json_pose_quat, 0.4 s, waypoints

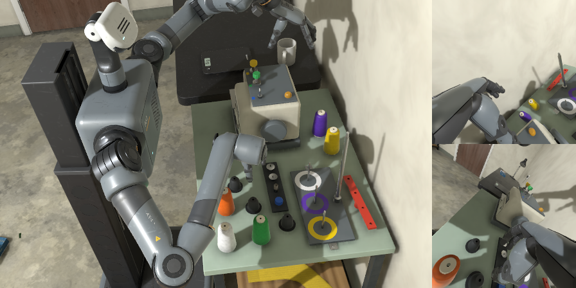R 409 -48 136, 0 0 -100, 13 99 0, 51, tips 17 13 124, 27 80 125, 6 80 125, -16 81 121. L 538 210 405, 0 0 -100, -100 0 0, 96, tips 17 13 122, 29 -106 123, 6 -107 125, -18 -107 121. Camera 430 -995 1184, -9 71 -70, 100 4 -8
{"right": {"position": [0.409, -0.048, 0.136], "rotation": [0.000, 0.065, 0.998, 0.000], "gripper": 0.051, "thumb": [0.017, 0.013, 0.124], "index": [0.027, 0.080, 0.125], "middle": [0.006, 0.080, 0.125], "ring": [-0.016, 0.081, 0.121]}, "left": {"position": [0.538, 0.210, 0.405], "rotation": [0.000, 0.708, -0.707, 0.000], "gripper": 0.096, "thumb": [0.017, 0.013, 0.122], "index": [0.029, -0.106, 0.123], "middle": [0.006, -0.107, 0.125], "ring": [-0.018, -0.107, 0.121]}}

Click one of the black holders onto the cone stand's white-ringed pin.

{"right": {"position": [0.351, 0.008, 0.054], "rotation": [0.000, -0.133, 0.991, 0.000], "index": [0.026, 0.080, 0.125], "middle": [0.006, 0.081, 0.125]}}
